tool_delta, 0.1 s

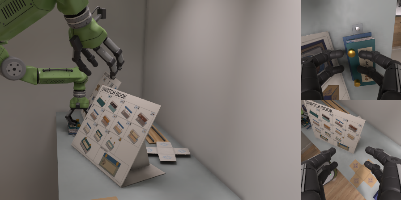R -124 96 777, 28 79 54, 89 0 -46, 63, tips 18 -40 147, 18 40 147, -18 40 147, -18 -40 147. L -332 462 1370, 0 100 0, -99 0 -12, 27, tips 18 22 131, 18 -22 130, -18 -21 131, -18 21 131. Base. Camera 496, 1 22 97, 100 -6 0

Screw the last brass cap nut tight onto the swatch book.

R500500500500500500501t500500500i500501500m500500500r500501500 L502509500500500444500t500501500i500500500m500500500r500500500 B500500500
